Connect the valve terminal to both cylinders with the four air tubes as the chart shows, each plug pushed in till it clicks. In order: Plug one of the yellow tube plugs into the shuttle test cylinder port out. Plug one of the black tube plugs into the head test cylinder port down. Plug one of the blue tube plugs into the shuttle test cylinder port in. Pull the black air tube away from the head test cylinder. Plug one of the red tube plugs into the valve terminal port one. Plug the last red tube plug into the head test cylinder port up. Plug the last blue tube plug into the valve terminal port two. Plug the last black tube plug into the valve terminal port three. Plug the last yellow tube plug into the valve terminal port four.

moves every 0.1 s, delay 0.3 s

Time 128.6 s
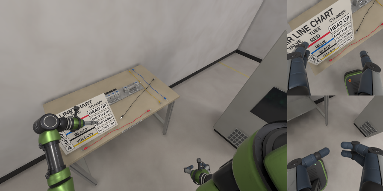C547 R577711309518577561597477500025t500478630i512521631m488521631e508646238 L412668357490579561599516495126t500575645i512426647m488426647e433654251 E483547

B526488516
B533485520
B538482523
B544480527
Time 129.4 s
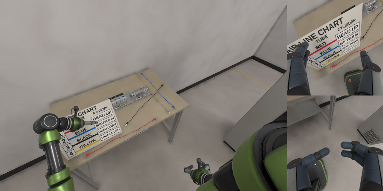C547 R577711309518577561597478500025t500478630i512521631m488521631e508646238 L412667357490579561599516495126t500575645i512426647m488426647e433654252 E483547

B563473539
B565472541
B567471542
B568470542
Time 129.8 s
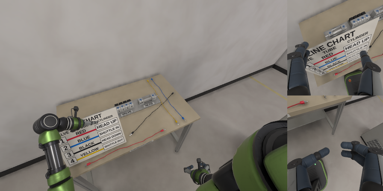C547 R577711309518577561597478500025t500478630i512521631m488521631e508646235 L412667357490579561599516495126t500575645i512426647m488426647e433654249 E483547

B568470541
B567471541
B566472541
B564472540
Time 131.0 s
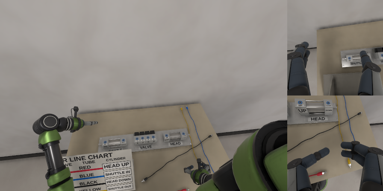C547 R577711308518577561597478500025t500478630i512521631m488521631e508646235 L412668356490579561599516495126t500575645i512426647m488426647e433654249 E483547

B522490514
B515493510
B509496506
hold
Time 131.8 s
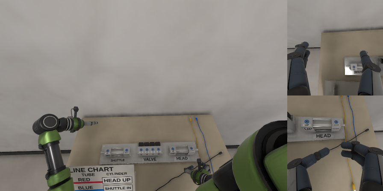C547 R577711308518577561597478500025t500478630i512521631m488521631e508646238 L412667356490579561599516495126t500575645i512426647m488426647e433654250 E483547

E500501
E498514
E496539
E493565
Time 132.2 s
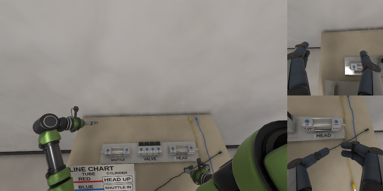C547 R577711309518577561597477500025t500478630i512521631m488521631e508646238 L412668357490579561599516495126t500575645i512426647m488426647e433654251 E483547

E492576
E493565
hold
hold
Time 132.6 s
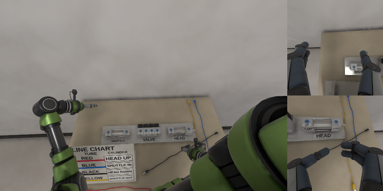C556 R575708312517577562597477501025t500478630i512521631m488521631e508643240 L410665358489579561599516497126t500575645i512426647m488426647e433651252 E482556

hold
hold
hold
hold
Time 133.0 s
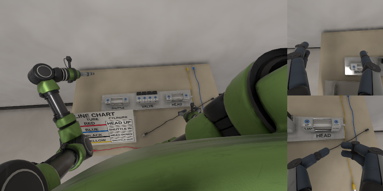C566 R574705317516577562597477503025t500478630i512521631m488521631e508640244 L407662359488579561599516499126t500575645i512426647m488426647e433649254 E481566

hold
R506505491496501500500
R513512481492501500500
R521519470487502499500
R527525462483503499500
R531527456480504499500
R532529453479504500500
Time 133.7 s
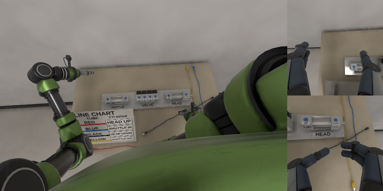C566 R576707314516580558597478503025t500478630i512521631m488521631e508641247 L407662359488579561599516499126t500575645i512426647m488426647e433649255 E481567

R533528452478504500500
R533528452478503500500
R532528451478503499500
R532527452479503499500
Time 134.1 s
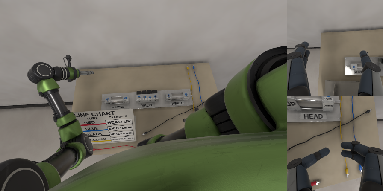C566 R584715303519588543597477504025t500478630i512521631m488521631e511643253 L407662359488579561599516499126t500575645i512426647m488426647e433649254 E481567

R529526455480503500500
R526524461482503501500
R520520470485502503500
R514515480488501504500
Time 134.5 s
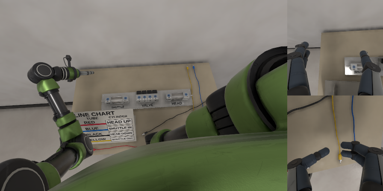C566 R594724287520595522597478506025t500478630i512521631m488521631e518647259 L407662359488579561599516499126t500575645i512426647m488426647e432649254 E481567

R508509489
hold
hold
R501500498
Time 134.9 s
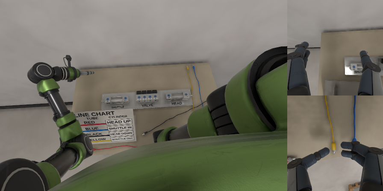C566 R600731276518598505598481507025t500478630i512521631m488521631e526650262 L407662359488579561599516499126t500575645i512426647m488426647e432649254 E481567

hold
hold
R500509496500502500500
R499518494499503500500
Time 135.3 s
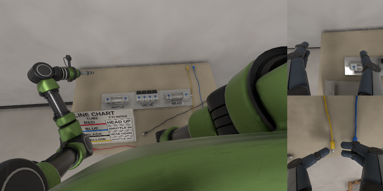C566 R601732275517599502598483508025t500478630i512521631m488521631e528650262 L407662359488579561599516499126t500575645i512426647m488426647e432649255 E481567

R498524494
R499522496
R499517498500501500500
R500511499
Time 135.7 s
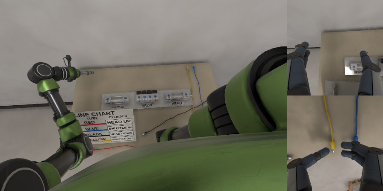C566 R601735274517599501598483506025t500478630i512521631m488521631e529650263 L407662359488579561599516499126t500575645i512426647m488426647e432649255 E481567

R500506499
R500503499
hold
hold
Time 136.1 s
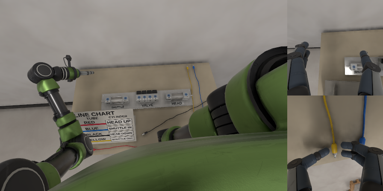C566 R601740274517599500598483505025t500478630i512521631m488521631e530651263 L407662359488579561599516499126t500575645i512426647m488426647e432649254 E481567

Rt500499500
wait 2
Rt500499501
hold
Rt500499501
Rt500503501i500496500m500496500
Rt500502500i500498499m500498499
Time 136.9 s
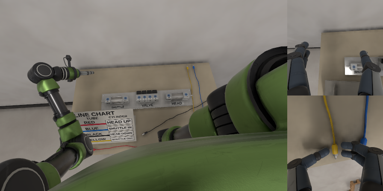C566 R601741274517599500598483505025t500479629i512521631m488521631e530651263 L407662359488579561599516499126t500575645i512426647m488426647e433649255 E481567

Rt500507497i500494497m500494497
Rt500512493i500490495m500490495
hold
Rt500507497i500494498m500494498
R500501499t500496504i500502502m500502502
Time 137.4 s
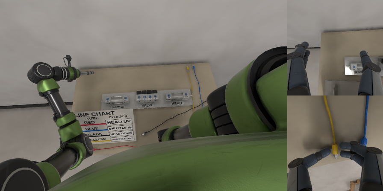C566 R601741274517599500598483505016t500483628i512517629m488517629e530651263 L407662359488579561599516499126t500575645i512426647m488426647e432649255 E481567

Rt500501501i500498500m500498500
Rt500506497i500494498m500494498
Rt500506497i500495498m500495498
Rt500506497i500494498m500494498
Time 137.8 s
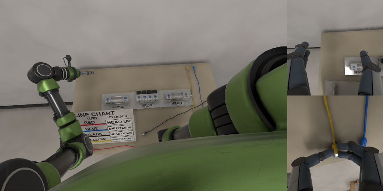C566 R601741274517599500598483505007t500488626i512513629m488513628e530651263 L407662359488579561599516499126t500575645i512426647m488426647e432649255 E481567

Rt500506498i500493497m500493497
Ri500492497m500492497
Rt500507497i500492496m500491496
Rt500508496i500491495
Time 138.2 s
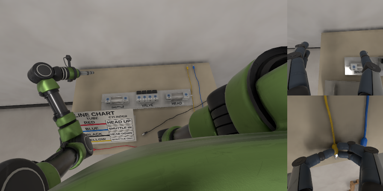C566 R601741274517599500598483505005t500490625i512512629m488512629e530651263 L407662359488579561599516499126t500575645i512426647m488426647e432649255 E481567

Ri500490495m500490495
hold
Rt500509495m500489494
hold
Rt500505497i500494497m500494497
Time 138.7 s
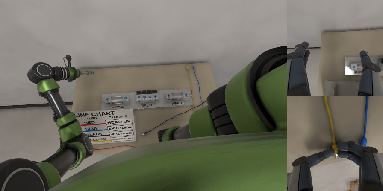C566 R601741274517599500598483505005t500490626i512512630m488512630e530651263 L407662359488579561599516499126t500575645i512426647m488426647e433649255 E481567

R500501499t500499500i500499500m500499500
R500500500t500498500i500502500m500501500
R500500501t500497500i500503500m500503500
R500501502501499500500t500499500i500502500m500502500
R500502501t500498500i500502500m500502500
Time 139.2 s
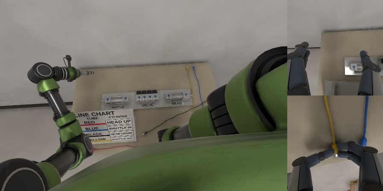C566 R601741274517599500598483505006t500489626i512512630m488512630e530651263 L407662359488579561599516499126t500575645i512426647m488426647e432649255 E481567

R500502500
hold
Rt500499501i500501500m500501500
Rt500498502
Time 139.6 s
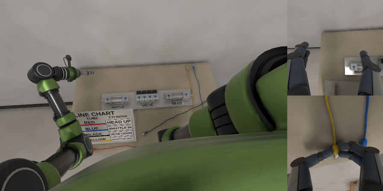C566 R601741274517599501598483506011t500487626i512515630m488515630e530651263 L407662359488579561599516499126t500575645i512426647m488426647e432649255 E481567

Rt500500504i500496501m500496501
Rt500501503
Rt500502502i500495500
Rt500499501i500499500m500499500
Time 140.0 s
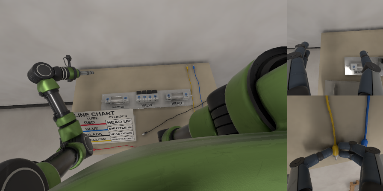C566 R601742274517599501598483506013t500485627i512515630m488515630e530651263 L407662359488579561599516499126t500575645i512426647m488426647e432649255 E481567

Rt500504497i500496497m500496497
Rt500510494i500492495m500491495
Rt500514490i500489493m500488493
Rt500511493i500491495m500491495
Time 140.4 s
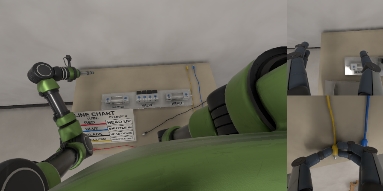C566 R601741274517599501598483506009t500487629i512512631m488513631e530651263 L407662359488579561599516499126t500575645i512426647m488426647e433649255 E481567

Rt500508496i500492496m500493496
Rt500506498i500491495m500492496
Rt500505498
Rt500507497i500490495m500491496
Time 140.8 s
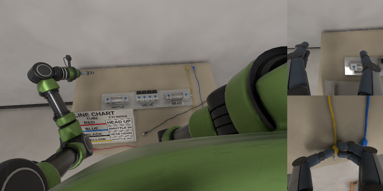C566 R601741274517599501598483506004t500490625i512512630m488511630e530651263 L407662359488579561599516499126t500575645i512426647m488426647e432649254 E481567

Rt500509496i500489494m500490495
Rt500510495i500488493m500489494
hold
R500500499t500509495
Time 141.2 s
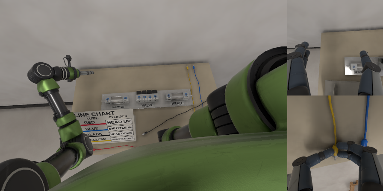C566 R601741274517599501598483506004t500490626i512512631m488511630e530651263 L407662359488579561599516499126t500575645i512426647m488426647e432649255 E481567

R500496499m500489493
R500491499
R501483500t500506498i500490494m500491495
R502474499500500497500t500505498i500491494m500492495
R504462497500498492500
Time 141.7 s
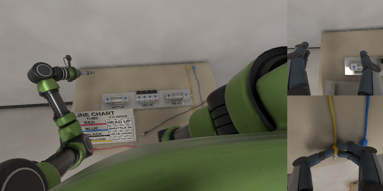C566 R601741274517599501598483506004t500490626i512512631m488511630e530651263 L407662359488579561599516499126t500575645i512426647m488426647e432649254 E481567

R507451495500497487500
R509440494500496484500
R511434494501496482500t500507497i500490493m500491494
R513431496501495482500t500508496i500489493m500490494
